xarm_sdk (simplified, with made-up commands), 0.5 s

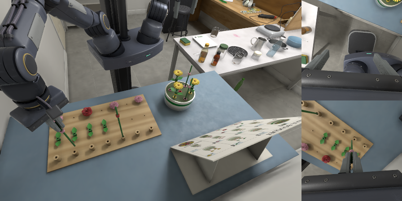R 525 -533 222, 0 0 -100, 42 -91 0, 5. L 297 191 351, 0 0 -100, 0 -100 0, 110. Camera 863 -456 632, -49 41 -76, 59 81 6
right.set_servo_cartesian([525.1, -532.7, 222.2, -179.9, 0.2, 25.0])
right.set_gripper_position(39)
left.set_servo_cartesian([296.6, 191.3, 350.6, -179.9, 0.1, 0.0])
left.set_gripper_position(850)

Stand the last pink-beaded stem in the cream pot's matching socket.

right.set_servo_cartesian([520.1, -414.9, 253.2, -179.9, 0.2, 25.0])
right.set_gripper_position(1)
left.set_servo_cartesian([296.4, 192.1, 350.7, -180.0, 0.1, 0.0])
